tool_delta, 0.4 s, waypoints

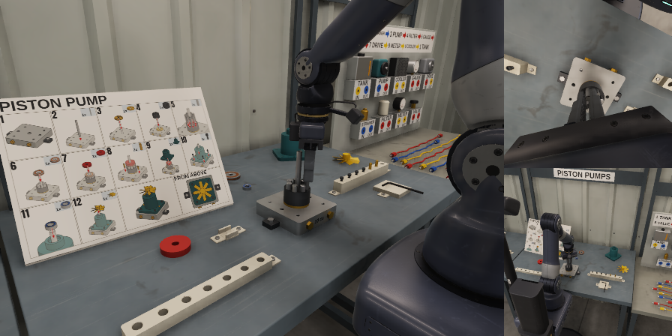R 125 252 653, 0 100 0, -18 0 -98, 10. Base. Camera 352, 0 34 94, 100 -1 0

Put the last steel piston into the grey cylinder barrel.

R501501504500500500490 B500500500
